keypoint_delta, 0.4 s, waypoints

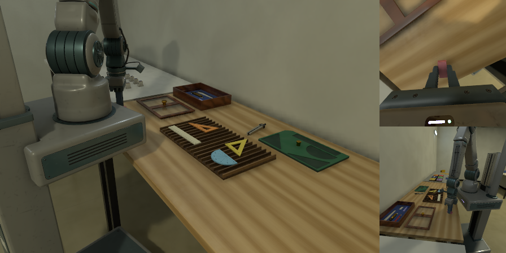R -266 381 1049, 0 100 0, 11 0 -99, 19. Base. Camera 437, 0 41 91, 100 0 0

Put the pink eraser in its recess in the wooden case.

R643475573515500493485500505 B500500500
